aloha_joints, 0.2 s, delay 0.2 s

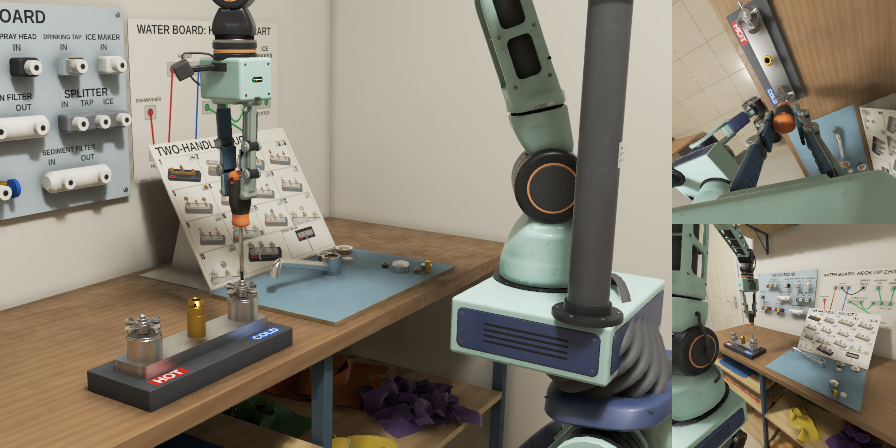R joints -26 13 7 94 -2 73 -47, 418 238 257, -1 -1 -100, 99 -16 -1, 31. Torso joints 270. Base. Camera -403 1182 467, 55 -81 -21, -82 -57 1
[-0.449, 0.228, 0.122, 1.647, -0.030, 1.280, -0.828, 0.23, 0.270, 0.000, 0.000, 0.000]

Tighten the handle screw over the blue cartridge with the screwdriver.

[-0.507, 0.225, 0.045, 1.659, -0.005, 1.260, -0.139, 0.00, 0.270, 0.000, 0.000, 0.000]
